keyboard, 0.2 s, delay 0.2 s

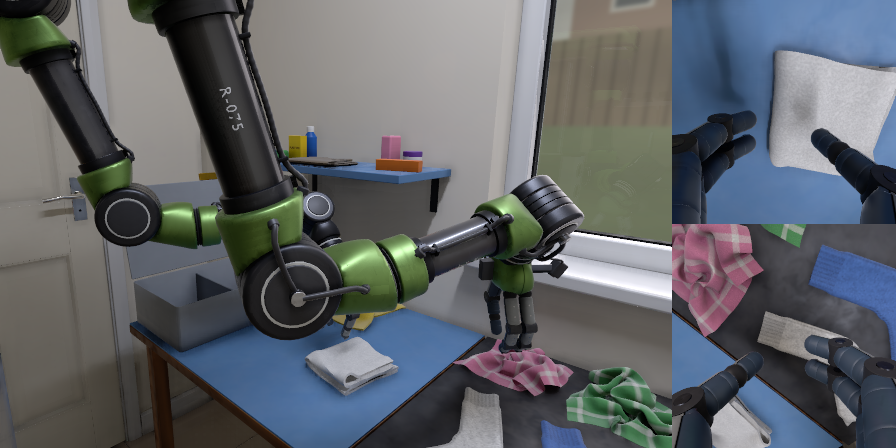R 276 320 623, 5 100 7, 8 7 -99, 35, tips 0 -26 146, 12 26 147, -12 25 147. L 3 395 801, 1 100 1, 63 0 -78, 46, tips 0 32 146, 12 -31 147, -12 -31 147. Base. Camera 467, 0 22 98, 100 -1 0

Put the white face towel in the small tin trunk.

L> f5
